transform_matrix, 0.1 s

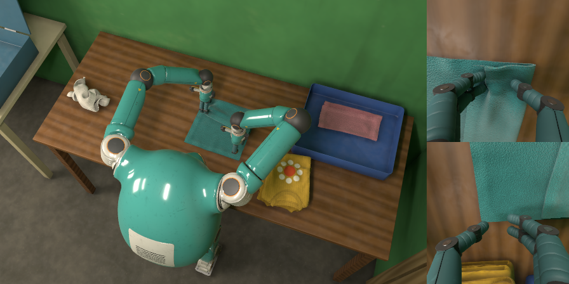R 373 -142 66, 1 0 -100, 100 -2 1, 29, tips 0 -24 145, 12 23 146, -12 23 147. L 557 77 22, 0 0 -100, 100 0 0, 40, tips 0 30 146, 12 -28 146, -12 -27 146. Base. Camera -446 -384 1775, 42 19 -89, 34 -94 -3
right matrix: 0.021 1.000 0.007 0.373 1.000 -0.021 -0.005 -0.142 -0.005 0.007 -1.000 0.066; gripper: 0.029; thumb: 0.000 -0.024 0.145; index: 0.012 0.023 0.146; middle: -0.012 0.023 0.147
left matrix: 0.002 1.000 0.001 0.557 1.000 -0.002 0.003 0.077 0.003 0.001 -1.000 0.022; gripper: 0.040; thumb: 0.000 0.030 0.146; index: 0.012 -0.028 0.146; middle: -0.012 -0.027 0.146
base: 0.000 0.000 0.000

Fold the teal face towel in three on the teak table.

right matrix: 0.021 1.000 0.007 0.374 1.000 -0.021 -0.005 -0.142 -0.005 0.007 -1.000 0.066; thumb: 0.000 -0.023 0.145; middle: -0.012 0.022 0.146
left matrix: 0.001 1.000 0.000 0.552 1.000 -0.001 0.004 0.078 0.004 0.000 -1.000 0.019; gripper: 0.057; thumb: 0.000 0.037 0.146; index: 0.012 -0.038 0.147; middle: -0.012 -0.037 0.146
